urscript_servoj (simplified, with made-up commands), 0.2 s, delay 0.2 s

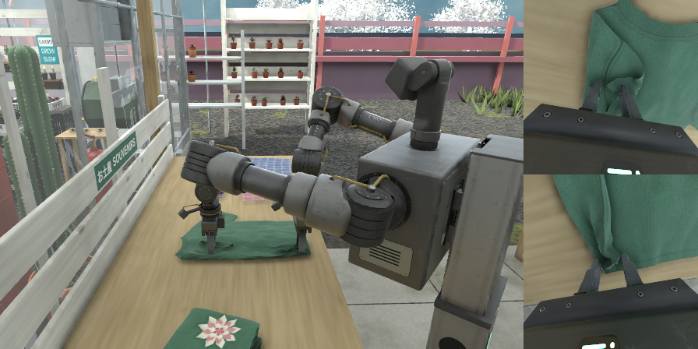R joints 110 -7 -121 115 -53 5 -14, 383 -2 831, 0 0 -100, 67 -75 0, 36. L joints 99 17 -118 78 -66 14 13, 603 190 824, 0 0 -100, 67 -75 0, 32. Torso joints 659. Base. Camera -200 906 1486, 59 -72 -36, -77 -64 0
right: servoj([1.9124, -0.1225, -2.1034, 2.0059, -0.9189, 0.0869, -0.2367])
right: rq_move(171)
left: servoj([1.7326, 0.2925, -2.0667, 1.3552, -1.1602, 0.2418, 0.2323])
left: rq_move(180)
set_torso([0.659])
set_base([0.000, 0.000, 0.0000])

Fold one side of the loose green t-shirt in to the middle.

right: servoj([1.9131, -0.1135, -2.1028, 2.0207, -0.9177, 0.0791, -0.2329])
right: rq_move(255)
left: servoj([1.7270, 0.2672, -2.0677, 1.3140, -1.1597, 0.2564, 0.2208])
left: rq_move(226)
set_base([0.000, 0.000, -0.0003])
